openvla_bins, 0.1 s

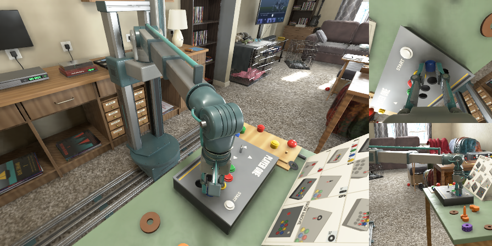R 76 183 503, 0 82 57, -99 -8 11, 24. Base. Camera 513, 1 -82 -57

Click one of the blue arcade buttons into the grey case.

128 128 128 128 128 128 31 128 128 128
